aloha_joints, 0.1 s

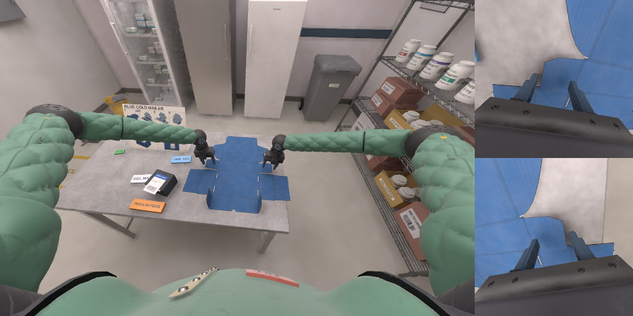R joints 74 43 -108 96 77 -56 63, 744 -197 36, 1 14 -99, -9 -99 -14, 60. L joints 82 37 -118 90 88 -51 49, 779 179 35, -1 -14 -99, -9 -99 14, 60. Torso joints 857. Base. Head 0 49. Camera 146 -1 812, 65 0 -76, 0 -100 0
[1.429, 0.642, -2.063, 1.575, 1.532, -0.885, 0.851, 0.55, 1.298, 0.750, -1.883, 1.680, 1.352, -0.979, 1.092, 0.55, 0.857, 0.000, 0.000, 0.000, -0.001, 0.849]

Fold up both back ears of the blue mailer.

[1.422, 0.632, -2.059, 1.568, 1.532, -0.882, 0.853, 0.55, 1.292, 0.739, -1.880, 1.669, 1.354, -0.975, 1.091, 0.55, 0.857, 0.000, 0.000, 0.000, 0.002, 0.849]
